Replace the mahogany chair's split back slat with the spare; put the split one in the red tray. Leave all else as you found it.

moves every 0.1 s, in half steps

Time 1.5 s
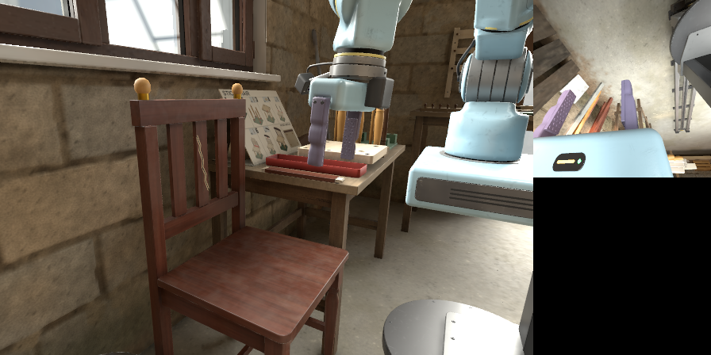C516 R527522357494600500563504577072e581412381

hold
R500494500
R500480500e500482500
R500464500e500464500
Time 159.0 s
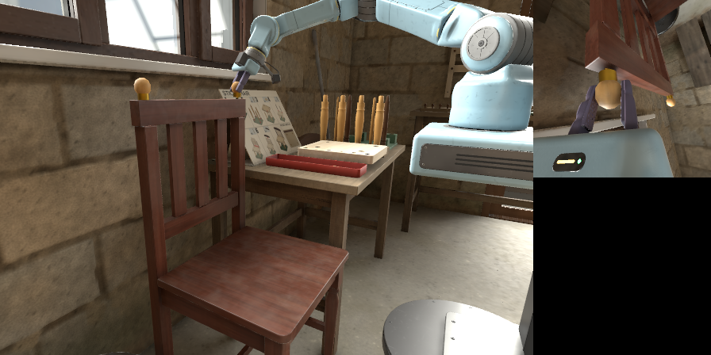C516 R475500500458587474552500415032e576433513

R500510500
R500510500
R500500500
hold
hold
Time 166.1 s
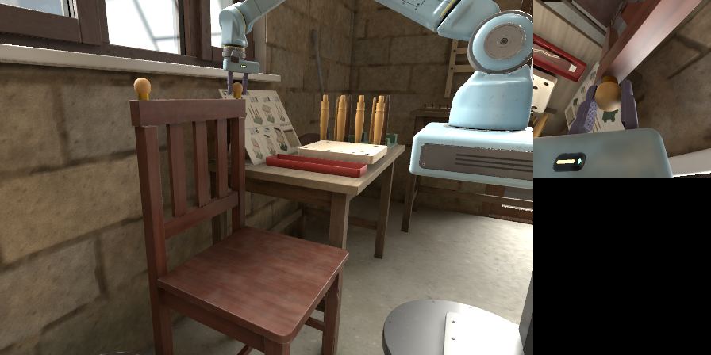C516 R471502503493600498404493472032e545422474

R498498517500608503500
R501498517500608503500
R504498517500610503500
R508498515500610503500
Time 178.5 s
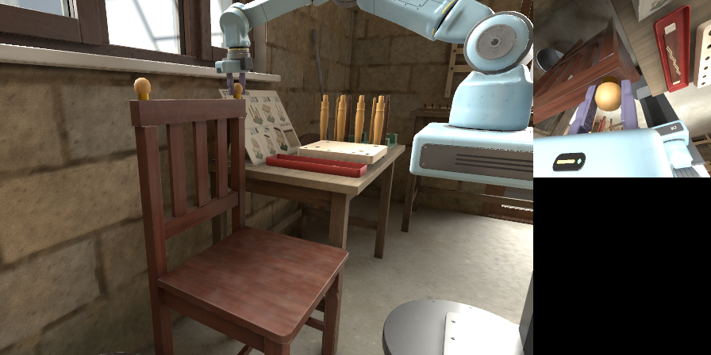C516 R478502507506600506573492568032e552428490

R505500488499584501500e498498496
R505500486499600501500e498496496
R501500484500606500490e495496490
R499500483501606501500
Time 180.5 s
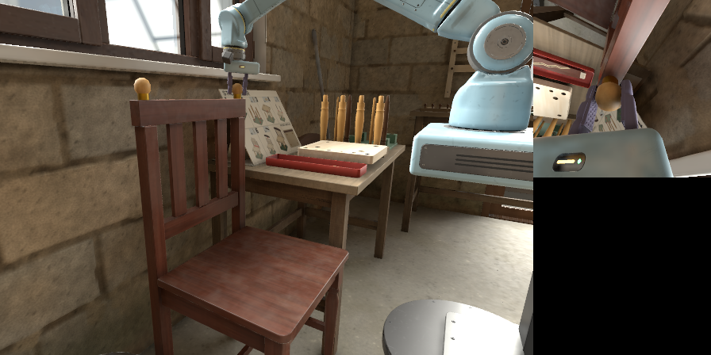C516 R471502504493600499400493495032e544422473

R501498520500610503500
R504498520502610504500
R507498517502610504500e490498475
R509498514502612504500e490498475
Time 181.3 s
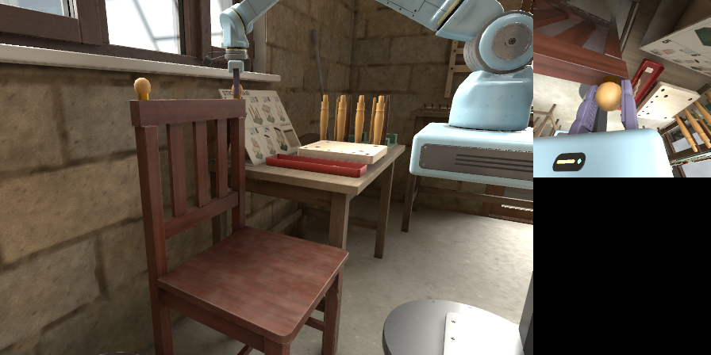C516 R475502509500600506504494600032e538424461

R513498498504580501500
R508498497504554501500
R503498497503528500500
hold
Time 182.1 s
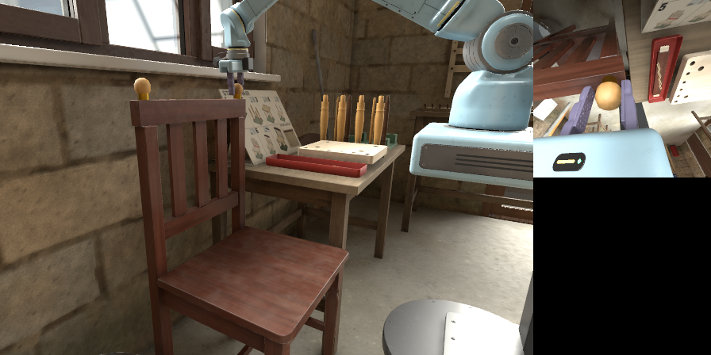C516 R477502509503600506543493590047e536425458

R502478504503500500511
R501456501
R504440501501498501514
R517452499504488504500
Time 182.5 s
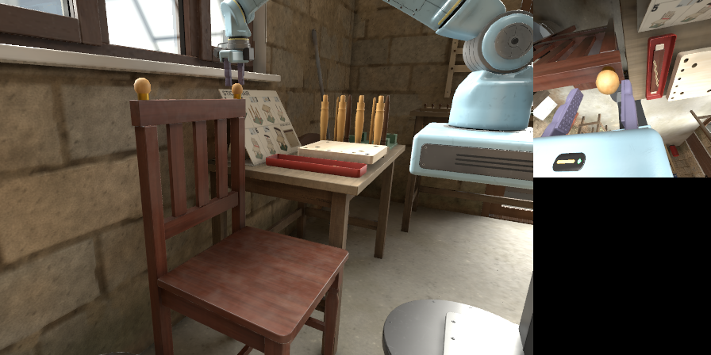C516 R477493509503600508543492590064e538421457

R534474498510478509500
R552482496514470515500
R562478494518462519500
R568476493520458520500
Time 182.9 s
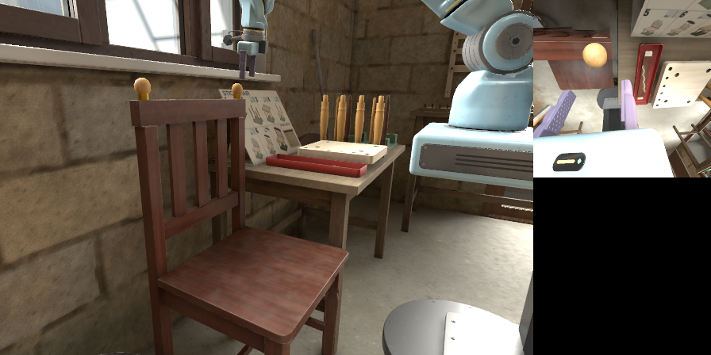C516 R487488509490598517523486596072e550405451

R566476492520458520500
R566476495520458520500
R565476493520460520500
R553480494516468515500
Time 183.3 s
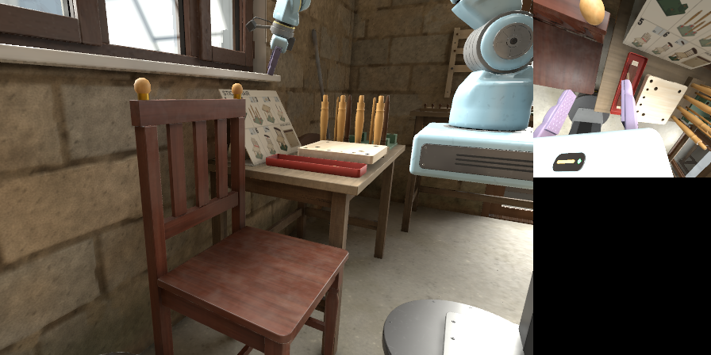C516 R502483507468591525496473596072e569389451

R537486495512476511500
R520494496506486505500
hold
hold
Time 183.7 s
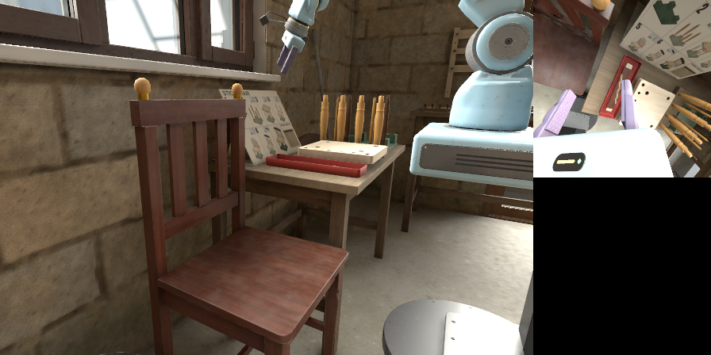C516 R507481506460588526486467593072e578385453

hold
hold
hold
hold
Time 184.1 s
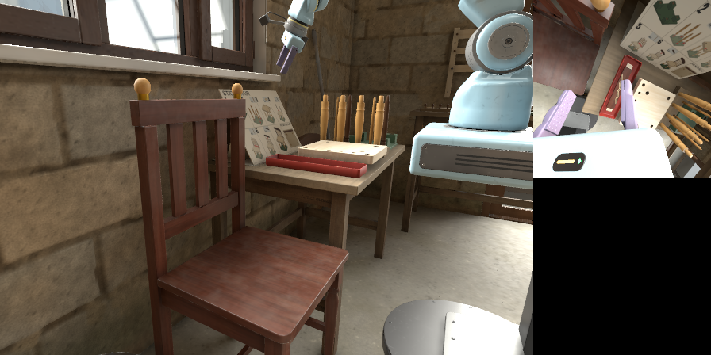C516 R507481506460588525487467593072e577385453

hold
hold
hold
hold
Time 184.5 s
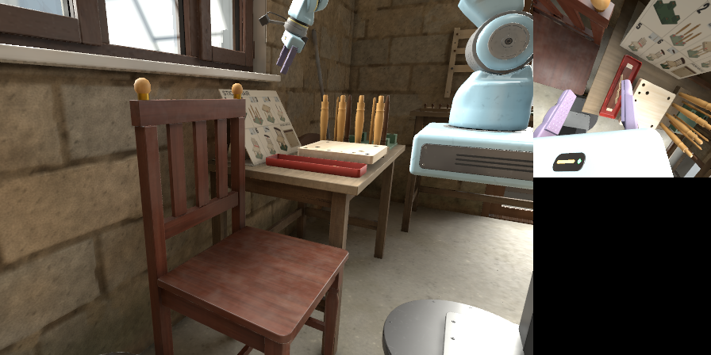C516 R507481506461588525487467594072e577385453

done
